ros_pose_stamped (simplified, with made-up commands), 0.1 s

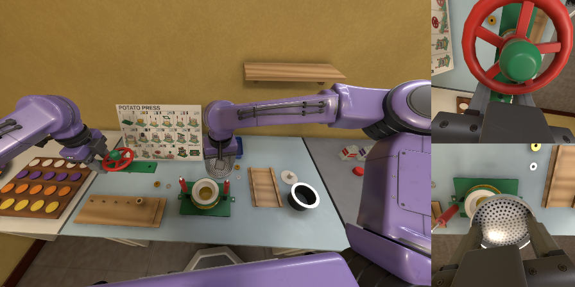R 404 -51 240, 0 -1 -100, 6 -100 1, 72. L 428 328 265, 0 0 -100, -99 15 0, 35. Base. Head -6 49. Camera 128 -8 669, 66 -7 -75, -11 -99 0
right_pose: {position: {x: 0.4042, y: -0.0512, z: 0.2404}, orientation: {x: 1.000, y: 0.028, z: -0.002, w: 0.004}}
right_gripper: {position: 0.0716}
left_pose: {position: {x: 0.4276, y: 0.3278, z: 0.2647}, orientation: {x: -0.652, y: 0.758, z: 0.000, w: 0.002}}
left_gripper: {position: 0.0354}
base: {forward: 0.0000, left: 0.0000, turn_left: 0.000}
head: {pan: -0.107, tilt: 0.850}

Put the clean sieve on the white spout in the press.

right_pose: {position: {x: 0.3834, y: -0.0026, z: 0.2103}, orientation: {x: 1.000, y: 0.028, z: -0.003, w: 0.000}}
right_gripper: {position: 0.0751}
left_pose: {position: {x: 0.4271, y: 0.3276, z: 0.2662}, orientation: {x: -0.652, y: 0.758, z: -0.003, w: -0.001}}
left_gripper: {position: 0.0003}
head: {pan: -0.105, tilt: 0.850}
